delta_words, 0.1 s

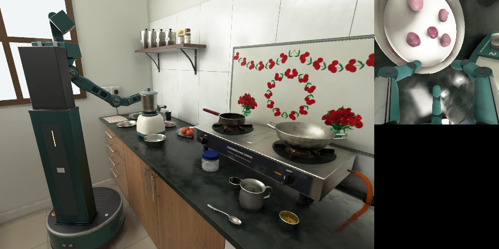R -260 469 1560, 13 89 -43, -51 -31 -80, 72, tips 0 -44 152, 38 22 152, -38 22 153. Base. Camera 503, 0 30 95, 100 0 0

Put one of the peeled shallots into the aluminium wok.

R left 26 away 15 tipaway 0 open 1t500500500i500500500m500500499 B500500500
